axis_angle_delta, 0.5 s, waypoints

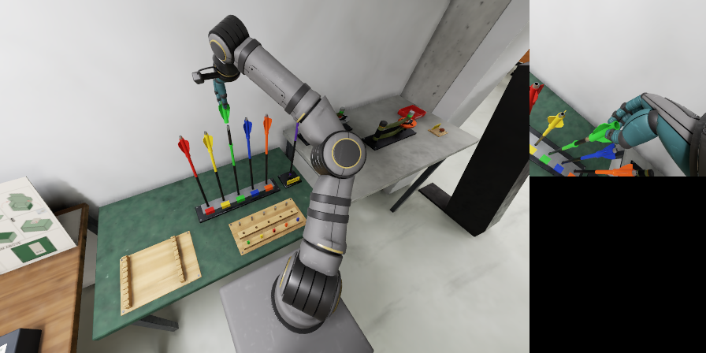R 561 -3 510, 0 0 -100, 100 -6 0, 6, tips 13 30 104, 20 49 105, 6 47 105. Base. Camera 10 125 824, 59 -28 -76, -43 -90 0

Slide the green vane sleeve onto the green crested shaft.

position: 0.0 -0.3 -1.5; rotation: -0.07 -0.46 0.89 10.5; gripper: 0.0; thumb: 0.1 1.3 -0.5; index: -0.2 -0.7 -0.2; middle: -0.1 -0.7 -0.3
base: 0.0 0.0 0.0
